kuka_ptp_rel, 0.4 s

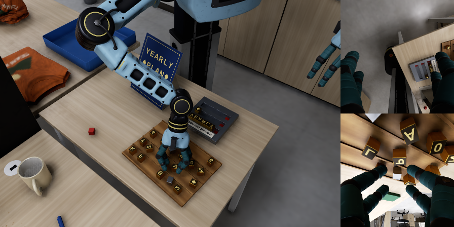R joints 65 76 -109 114 -147 58 -163, 403 -397 60, 31 -28 -91, 67 74 0, 29, tips 18 -23 131, 19 22 131, -19 22 131, -19 -22 131. L joints 93 16 -78 77 -90 103 -29, 511 38 361, 0 0 -100, 0 -100 0, 112, tips 19 66 131, 19 -66 131, -19 -66 131, -19 66 131. Torso joints 746. Base. Camera 811 -626 836, -59 32 -75, 47 88 0

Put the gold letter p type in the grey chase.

R: PTP_REL {A1 -1.80, A2 -2.38, A3 -0.71, A4 -2.96, A5 -2.08, A6 -2.80, A7 -0.08}
R: GRIP(21.6)
R: SET_thumb({thumb_x 0.0, thumb_y 4.4, thumb_z 0.0})
R: SET_index({index_x 0.0, index_y -3.9, index_z 0.2})
R: SET_middle({middle_x 0.0, middle_y -3.7, middle_z -0.1})
R: SET_ring({ring_x 0.0, ring_y 3.0, ring_z -0.1})
